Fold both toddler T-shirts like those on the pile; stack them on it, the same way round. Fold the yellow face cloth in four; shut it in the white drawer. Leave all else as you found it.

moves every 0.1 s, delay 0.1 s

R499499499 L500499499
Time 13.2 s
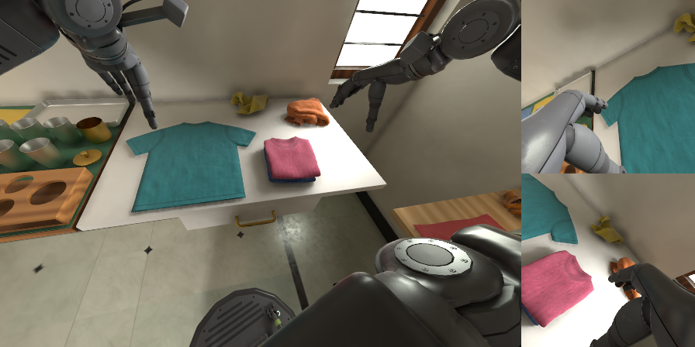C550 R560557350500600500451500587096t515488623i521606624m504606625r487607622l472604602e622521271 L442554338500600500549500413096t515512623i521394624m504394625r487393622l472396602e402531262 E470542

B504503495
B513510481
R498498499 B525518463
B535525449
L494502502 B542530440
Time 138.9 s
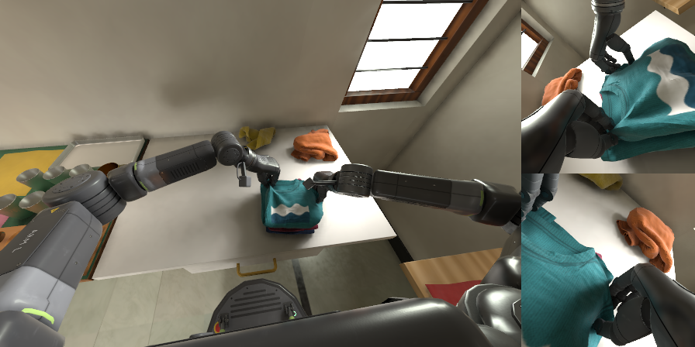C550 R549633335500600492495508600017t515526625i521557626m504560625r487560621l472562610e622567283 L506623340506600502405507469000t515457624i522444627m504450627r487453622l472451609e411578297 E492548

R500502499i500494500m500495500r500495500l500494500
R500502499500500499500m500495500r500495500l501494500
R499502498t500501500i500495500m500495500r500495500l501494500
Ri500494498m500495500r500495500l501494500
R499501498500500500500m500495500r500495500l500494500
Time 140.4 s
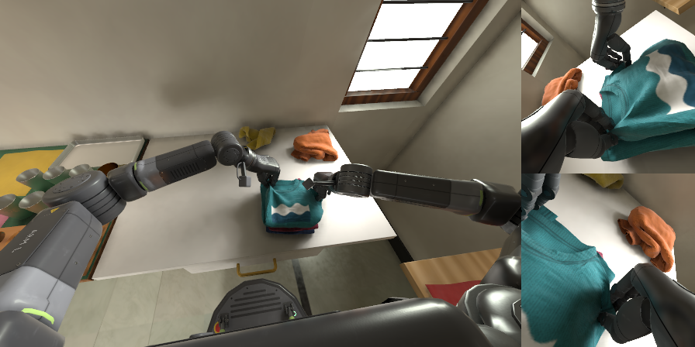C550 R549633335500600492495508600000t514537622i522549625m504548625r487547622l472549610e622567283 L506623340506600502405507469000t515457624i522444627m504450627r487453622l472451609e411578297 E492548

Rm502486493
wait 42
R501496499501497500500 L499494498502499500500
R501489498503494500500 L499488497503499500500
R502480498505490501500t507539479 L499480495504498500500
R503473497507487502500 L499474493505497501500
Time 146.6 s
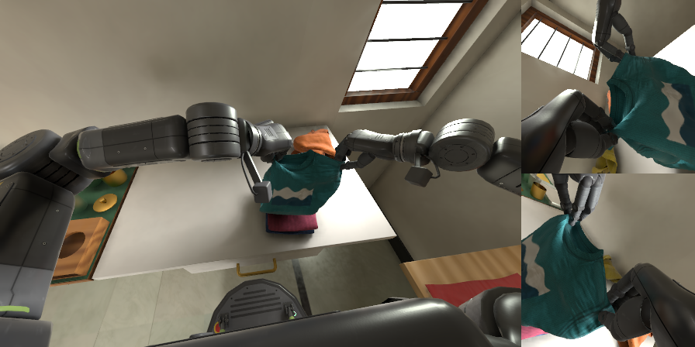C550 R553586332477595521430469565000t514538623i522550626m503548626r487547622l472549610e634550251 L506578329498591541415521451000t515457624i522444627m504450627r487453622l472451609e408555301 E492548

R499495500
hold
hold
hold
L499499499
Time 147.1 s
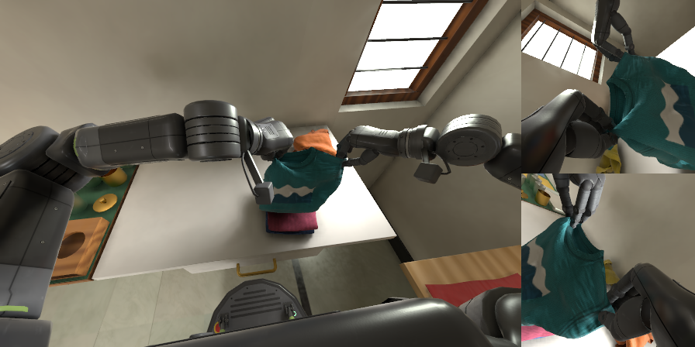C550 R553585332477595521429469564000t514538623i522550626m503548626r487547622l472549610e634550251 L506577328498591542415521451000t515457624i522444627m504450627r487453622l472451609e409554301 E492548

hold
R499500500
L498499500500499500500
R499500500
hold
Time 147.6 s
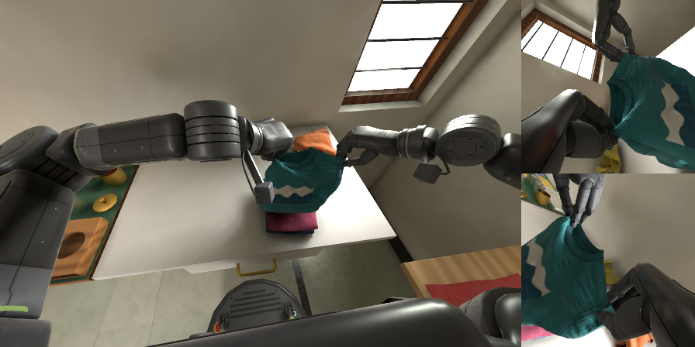C550 R553585332477595521429469564000t514538623i522550626m503548626r487547622l472549610e634550251 L506577328498591542415521451000t515457624i522444627m504450627r487453622l472451609e409554301 E492548

L499499499
hold
hold
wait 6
R499498500 L499498500
R499492501502500500500 L498493501501499500500
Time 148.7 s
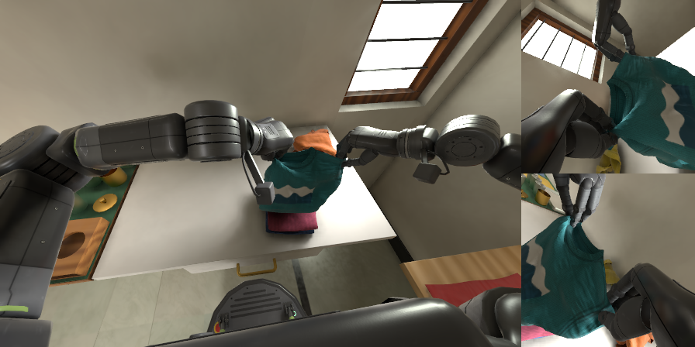C550 R553585332477595521429469564000t514538623i522550626m503548626r487547622l472549610e634550251 L506577328498591542415521451000t515457624i522444627m504450627r487453622l472451609e409554301 E492548

R498485504504500501500 L498485503503498500500
R498476506506500501500 L498476505505496500500e504483502
R498469509507501501500 L497469506506495499500e505477501
R497464509508501502500 L497465507507495499500e506478501
R497464509509501502500 L496464507507494499500e507480501
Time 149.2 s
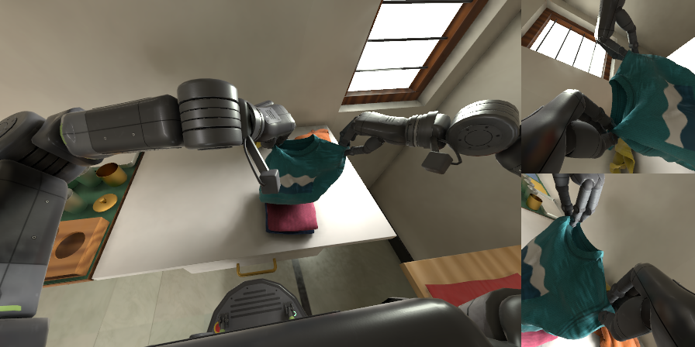C550 R552573336475592530431461561000t514538623i522550626m503548626r487547622l472549610e634550252 L505565331495587549419525447000t515457624i522444627m504450627r487453622l472451609e410546301 E492548

R497464509509501502500 L496464507507494500500e507480501
R497464509509501502500 L496464507507494500500e507478500
R496465508508501502500 L496465507507495500500e506478499
R496464508507501501500 L496465508506495499500e504478497
R495463508506502501500 L495464508505496499500e504480497
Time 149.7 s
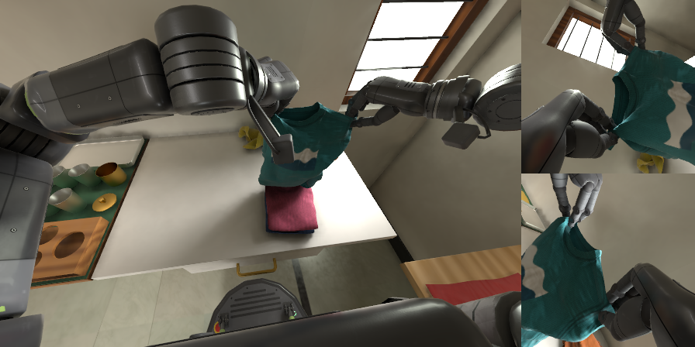C550 R551555341473586543433451556000t514538623i522550626m503548626r487547622l472549610e633550256 L504546335491581558424532443000t515457624i522444627m504450627r487453622l472451609e413535301 E492548

R494463508506502501500 L495463507505496500500e504480497
R494465507506502501500 L494465507504496500500e504482497
R495466506505502501500 L494466507504496500500e505481496
R495470505504502501500 L495471506504496500500
R495478503504502500500e497496511 L496478504503497500500
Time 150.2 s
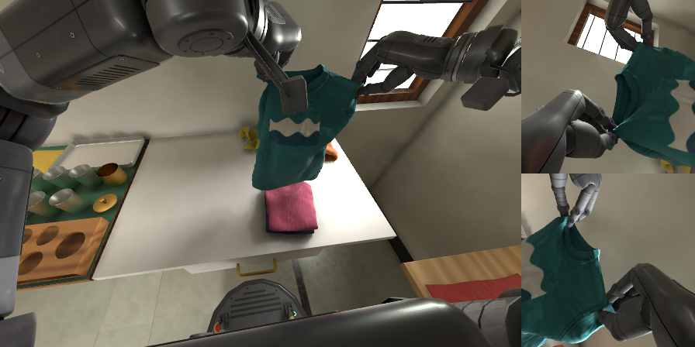C550 R549539345473581551436445554000t514538623i522550626m503548626r487547622l472549610e631549265 L501530339487577563428536441000t515457624i522444627m504450627r487453622l472451609e415527299 E492548

R497487501e499497505 L497487502
R498494500501500500500e500498500
R499499499
hold
hold
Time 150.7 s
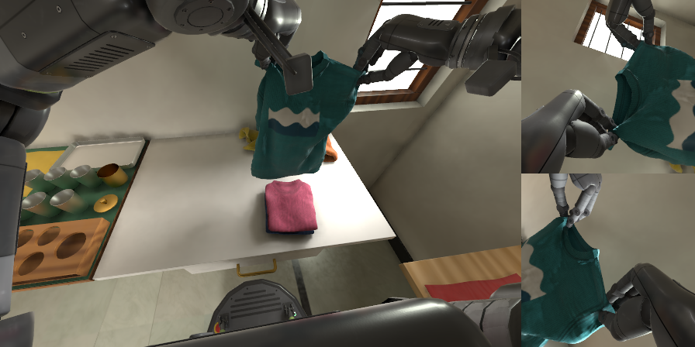C550 R548536346474580553437444553000t514538623i522550626m503548626r487547622l472549610e631549267 L501528340486576563429537440000t515457624i522444627m504450627r487453622l472451609e415526299 E492548

hold
hold
hold
hold
hold
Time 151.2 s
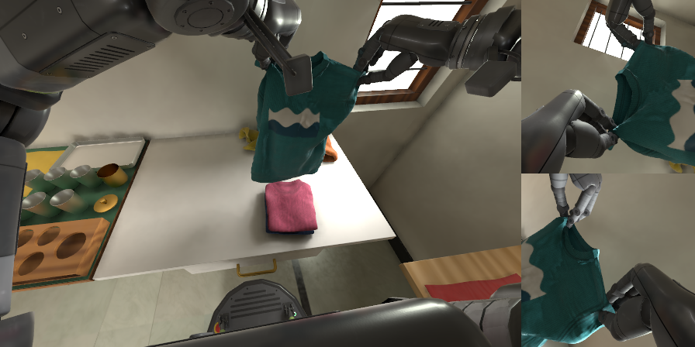C550 R548537346474580553436444553000t514538623i522550626m503548626r487547622l472549610e631549267 L501528340486576563429537440000t515457624i522444627m504450627r487453622l472451609e415526299 E492548

hold
hold
hold
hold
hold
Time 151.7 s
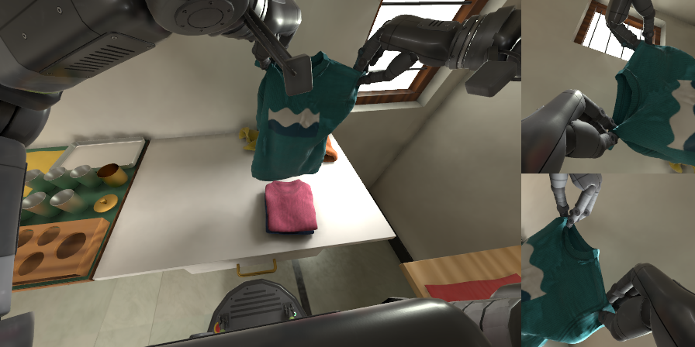C550 R548537346474580553436444553000t514538623i522550626m503548626r487547622l472549610e631549267 L501528340486576563429537440000t515457624i522444627m504450627r487453622l472451609e415526299 E492548

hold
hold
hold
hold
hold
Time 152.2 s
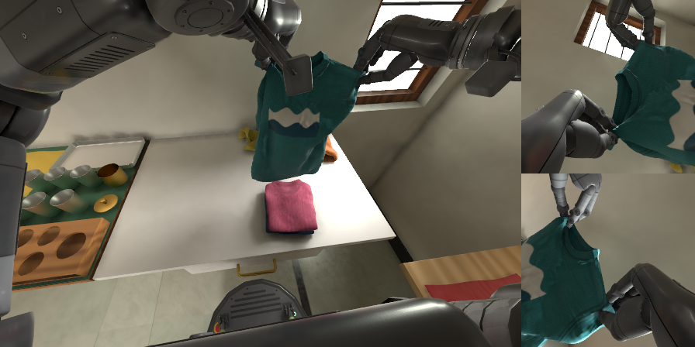C550 R548537346474580553436444553000t514538623i522550626m503548626r487547622l472549610e631549267 L501528340486576563429537440000t515457624i522444627m504450627r487453622l472451609e415526299 E492548

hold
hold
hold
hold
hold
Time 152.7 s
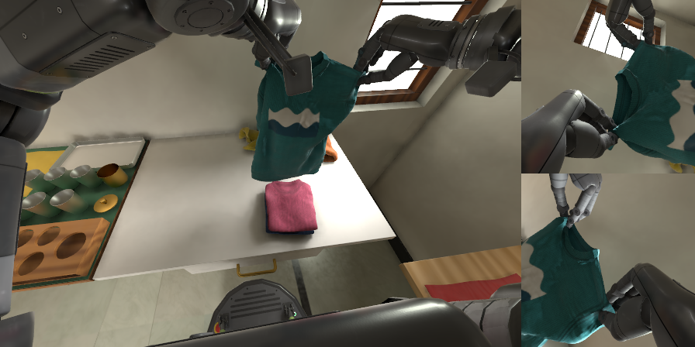C550 R548537346474580553436444553000t514538623i522550626m503548626r487547622l472549610e631549267 L501528340486576563429537440000t515457624i522444627m504450627r487453622l472451609e415526299 E492548

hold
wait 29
B498506500
B493519500
R496498498 B487534501
B483544501
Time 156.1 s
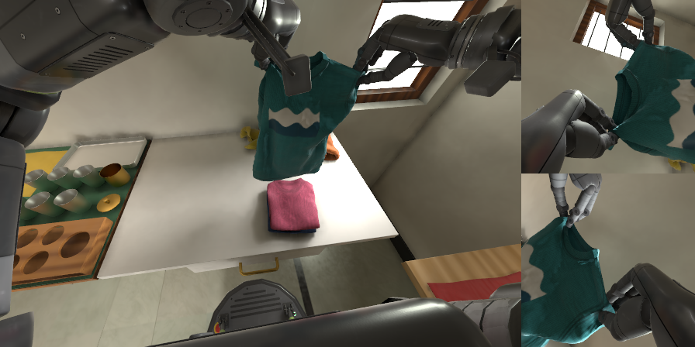C550 R547537345473580553437444553000t514538623i522550626m503548626r487547622l472549610e628549266 L500528340486576563429536440000t515457624i522444627m504450627r487453622l472451609e412526297 E492548

B481550501
B481550501
B483542501
B488529501
B495514500
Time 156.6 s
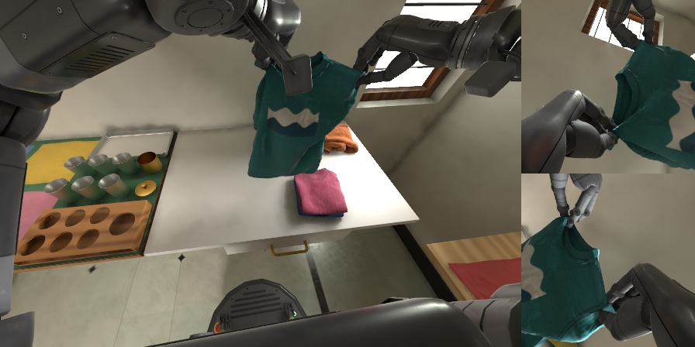C550 R549536346474580554436444553000t514538623i522550626m503548626r487547622l472549610e633549268 L502528341487576563429538440000t515457624i522444627m504450627r487453622l472451609e418526300 E492548

hold
hold
hold
hold
hold
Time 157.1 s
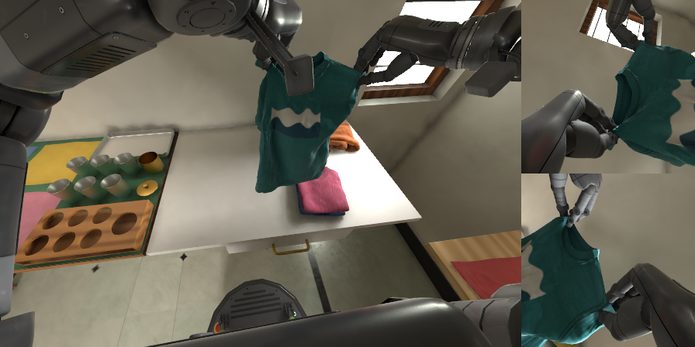C550 R548537346474581553437444553000t514538623i522550626m503548626r487547622l472549610e630549266 L501528340486576563429537440000t515457624i522444627m504450627r487453622l472451609e415526298 E492548

hold
hold
hold
hold
hold
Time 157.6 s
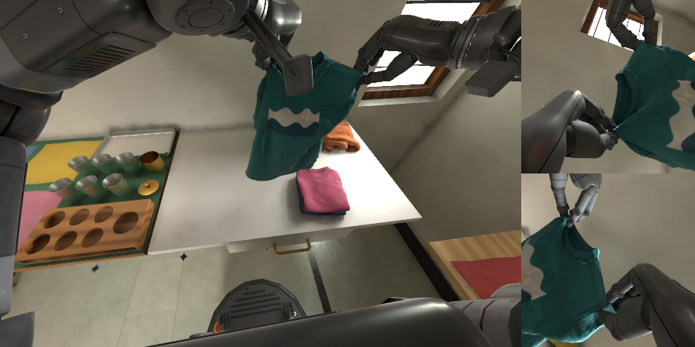C550 R548537346474580553437444553000t514538623i522550626m503548626r487547622l472549610e631549267 L501528340486576563429537440000t515457624i522444627m504450627r487453622l472451609e415526299 E492548

L498499499
hold
hold
hold
hold
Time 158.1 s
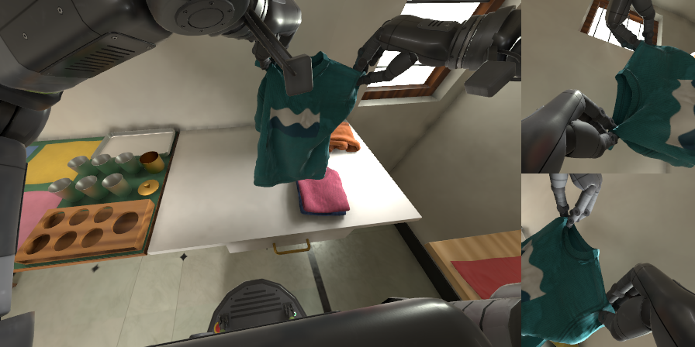C550 R548537346474580553436444553000t514538623i522550626m503548626r487547622l472549610e631549267 L501528340486576563429537440000t515457624i522444627m504450627r487453622l472451609e415526299 E492548

hold
hold
hold
hold
hold
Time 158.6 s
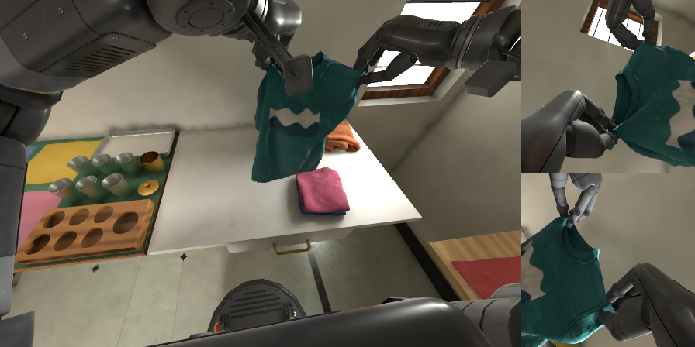C550 R548537346474580553437444553000t514538623i522550626m503548626r487547622l472549610e631549267 L501528340486576563429537440000t515457624i522444627m504450627r487453622l472451609e415526299 E492548

hold
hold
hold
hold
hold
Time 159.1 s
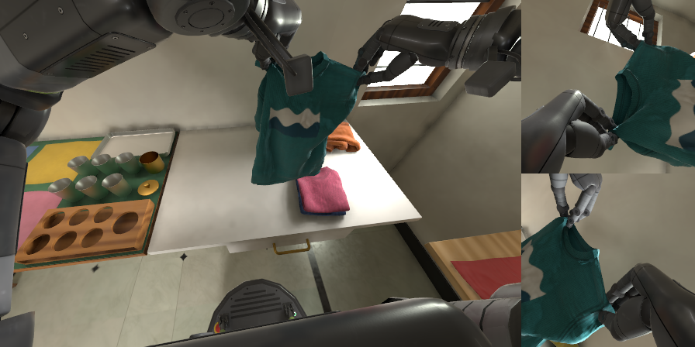C550 R548537346474580553436444553000t514538623i522550626m503548626r487547622l472549610e631549267 L501528340486576563429537440000t515457624i522444627m504450627r487453622l472451609e415526299 E492548

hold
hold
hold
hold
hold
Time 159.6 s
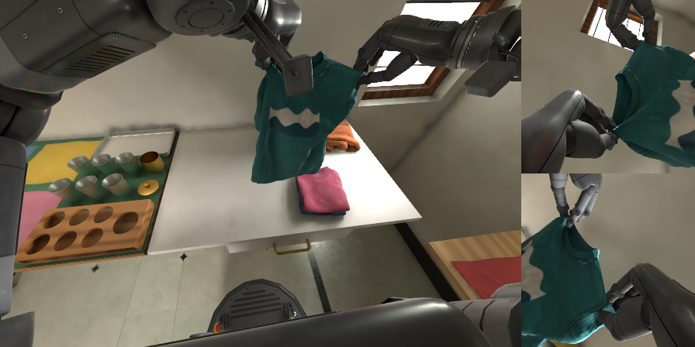C550 R548537346474580553436444553000t514538623i522550626m503548626r487547622l472549610e631549267 L501528340486576563429537440000t515457624i522444627m504450627r487453622l472451609e415526299 E492548

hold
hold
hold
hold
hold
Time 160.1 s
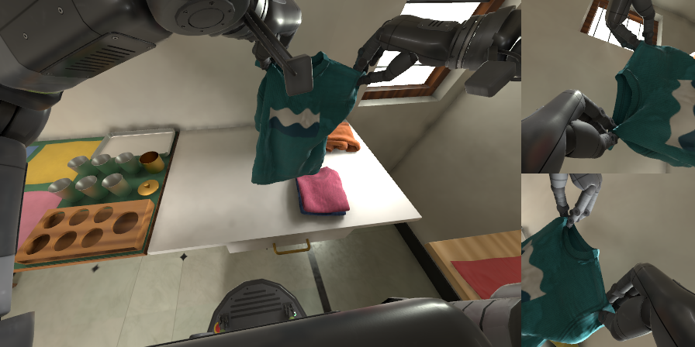C550 R548537346474580553436444553000t514538623i522550626m503548626r487547622l472549610e631549267 L501528340486576563429537440000t515457624i522444627m504450627r487453622l472451609e415526299 E492548

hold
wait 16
R498499500 L497499500
R491499504501500500500 L491499504
R482499509502501500500 L482499509501499500500
R472499515502502500500 L471499516502498500500
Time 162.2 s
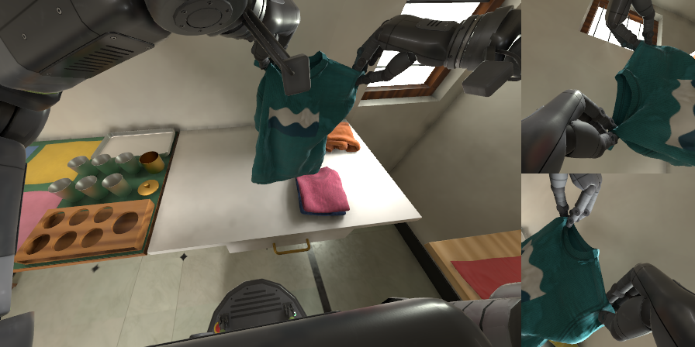C550 R546537347474580554437444553000t514538623i522550626m503548626r487547622l472549610e629549271 L499528342486576563429537440000t515457624i522444627m504450627r487453622l472451609e413527299 E492548

R464499521503502500500 L464499521502497499500
R461499525504502500500 L461499525502497499500
R462499526504502500500 L462499527502497499500
R465499526504502500500 L465500527502497499500
R467499527504502500500 L466499527502496500500
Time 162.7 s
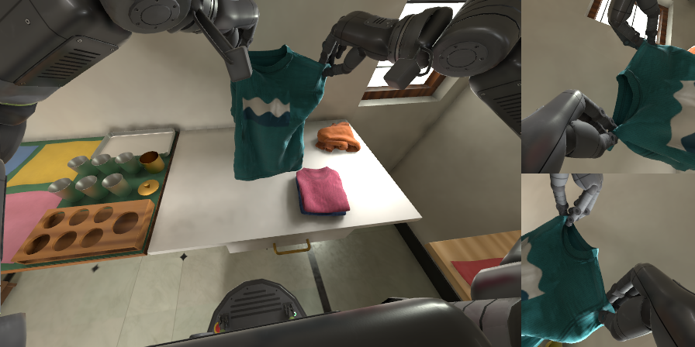C550 R529536358476577559438441552000t514538623i522550626m503548626r487547622l472549610e619549291 L483528353484574565432540438000t515457624i522444627m504450627r487453622l472451609e402533294 E492548

R468500527504502500500 L467499528503496500500
R470499528504502500500e472500529 L468499528503497499500e487507492
R471500529504502500500e474499525 L471499529503497499500
R473499530505502500500 L472499530502497499500
R474500531505502500500 L474499531502497500500
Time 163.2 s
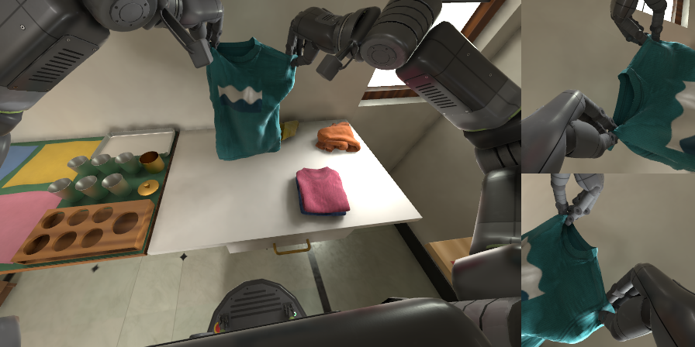C550 R514537373478573564440438550000t514538623i522550626m503548626r487547622l472549610e605549305 L467528368481572567436543436000t515456624i522444627m504450627r487453622l472451609e396537291 E492548

R476500532504503500500 L475500532502497500500
R478502534503503500500 L477501533503497500500
R479503534503503500500 L478503534503497500500
R480505536504502499500 L479505535502496500500
R481507537504502499500 L480506536502496500500
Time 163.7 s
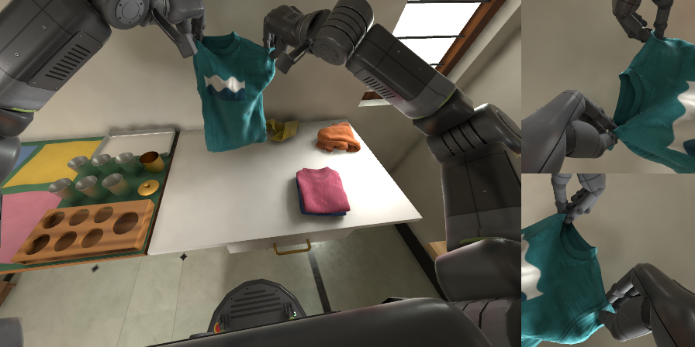C550 R502538390481570569442435549000t514538623i522550626m503548626r487547622l472549610e590551315 L456529385478570568439545434000t515456624i522444627m504450627r487453622l472451609e397540293 E492548

R482509538504503499500e470503513 L481508537502497500500
R484509537503503499500 L483508537503497500500
R488506531503502499500 L487506531
R492505524 L491504522502498500500
R497502513502501500500 L496501511
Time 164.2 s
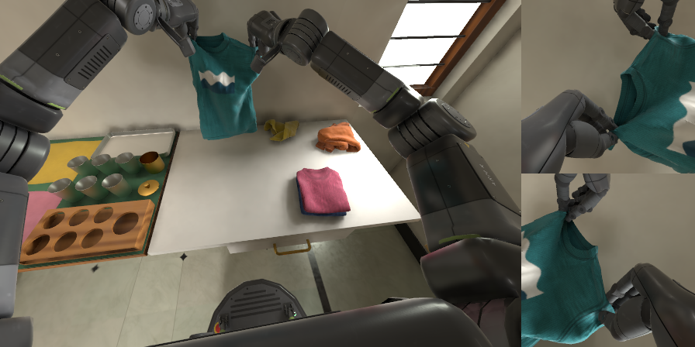C550 R494542408485567573443434548000t514538623i522550626m503548626r487547622l472549610e577552320 L447534403475568569442546433000t515456624i522444627m504450627r487453622l472451609e403543296 E492548

hold
L500499499
L500499498e500497500
hold
hold
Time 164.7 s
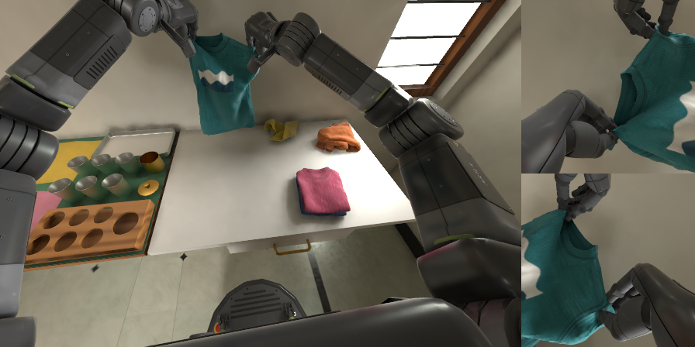C550 R493542411485566574443433548000t514538623i522550626m503548626r487547622l472549610e575552320 L447534405474568569443547433000t515456624i522444627m504450627r487453622l472451609e403542297 E492548

hold
hold
R501506495 L500505495500500500500
R502514492499499500500 L501513491499501500500
R502523488498499500500 L501523486498502500500
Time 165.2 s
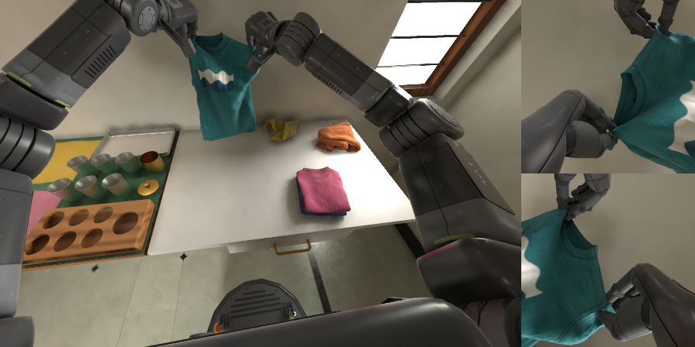C550 R493544410485566574443433548000t514538623i522550626m503548626r487547622l472549610e577554320 L447535404474568569443547433000t515456624i522444627m504450627r487453622l472451609e402543296 E492548

R503528485497499499500 L502529482497503500500
R503532481497499499500e514515494 L502531479497503500500
R503531480497498499500 L502531477497503500500
R503529479496498499500 L503530477496503500500
R503528478495498499500 L503530476495504500500
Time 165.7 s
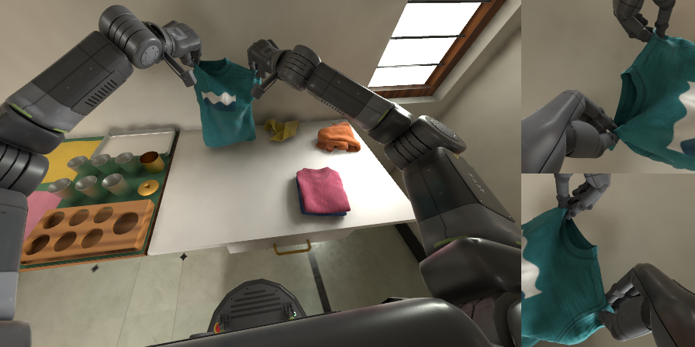C550 R495559402484569570441436550000t514538623i522550626m503548626r487547622l472549610e583562317 L448550395478571567439544434000t515456624i522444627m504450627r487453622l472451609e394552291 E492548

R503528478495498499500 L503529476496504500500
R504527478496498499500 L503528475496504499500
R504527476496498498500 L503528474496504499500
R504526475495498498500 L503527473495504500500e487510487
R503525475495498499500 L503526473496503500500e486507486
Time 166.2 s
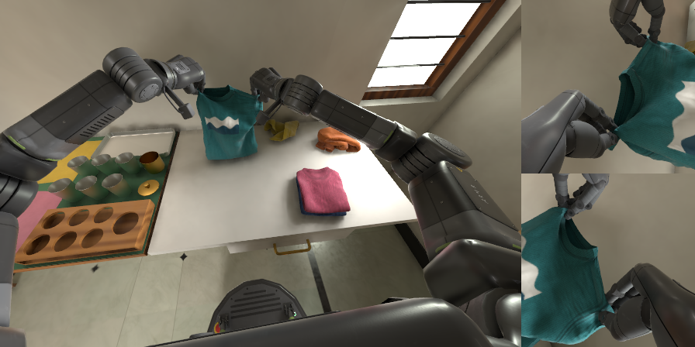C550 R496573391484575564438441552000t514538623i522550626m503548626r487547622l472549610e590569313 L449565383483575563435540435000t515456624i522444627m504450627r487453622l472451609e386559284 E492548

R504525475495498499500 L504526473496503500500e487508486
R504525473495498498500 L504526472496504500500
R504523473495498498500 L504525471495504500500
R504523471495498499500 L503525470495504499500
R504522471496498499500e512507490 L504524469496504499500
